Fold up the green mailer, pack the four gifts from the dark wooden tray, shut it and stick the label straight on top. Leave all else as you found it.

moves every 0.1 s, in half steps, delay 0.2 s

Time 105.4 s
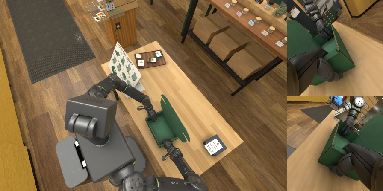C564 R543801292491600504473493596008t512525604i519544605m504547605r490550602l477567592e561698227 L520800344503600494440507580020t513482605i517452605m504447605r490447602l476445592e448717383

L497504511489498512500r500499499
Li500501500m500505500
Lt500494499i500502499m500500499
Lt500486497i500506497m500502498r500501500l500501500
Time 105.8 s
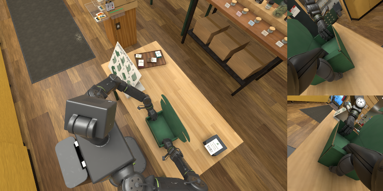C564 R543801292492600504473494596008t512525604i519544605m504547605r490550602l477567592e561698228 L519800344498599490440507580016t513482605i517455606m504452605r489448602l477444592e449717382

Lt501479494i499511496m500504497
Lt502479493i499512495m500506497r500502500
Ll500502500
Li500511495r500502500
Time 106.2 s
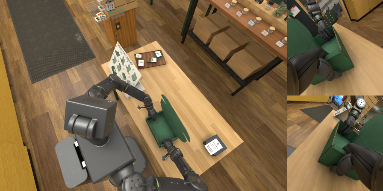C564 R543801292492600504473494596008t512525604i519544605m504547605r490550602l477567592e561698228 L519799344497599489440507580009t513477604i517456605m504453604r489448602l477444592e449717382

hold
Lr500502499l500502500
Lt502480493
hold
Li498511495l501502500
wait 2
R505514494 L499512504
L499514504
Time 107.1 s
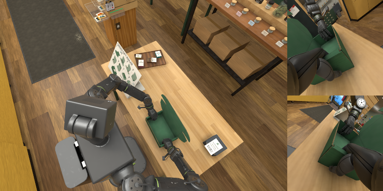C564 R543801292492600504473494596008t512525604i519544605m504547605r490550602l477567592e561698228 L519799344497599490441506580008t513476604i518457605m503453604r489450601l477447592e449717382

L499518502
L501520502
L501524502
R503514495 L500526500
